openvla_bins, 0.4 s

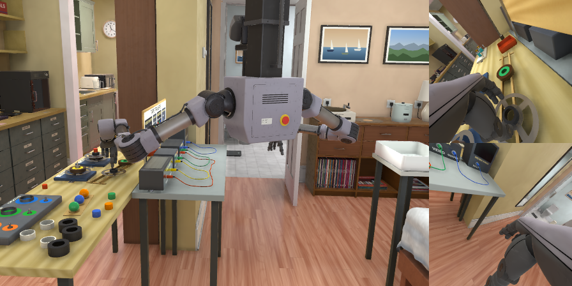R 359 47 2137, -2 98 22, -45 -20 87, 96, tips 15 -12 123, 26 105 124, 5 106 125, -16 106 122, -40 102 103. L -497 98 1796, -3 98 21, 18 21 -96, 52, tips 15 -13 124, 24 -81 126, 5 -80 125, -11 -41 66, -27 -37 60. Base. Camera 555, 2 -98 -22

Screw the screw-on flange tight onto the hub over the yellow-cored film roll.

128 128 128 128 128 128 255 128 128 128 128 128 128 128 128 128 128 128 128 128 128 128 130 131 130 128 128 128 142 128 130 128 128 128 128 128 127 128 128 128 128 128 128 128 128 128 128
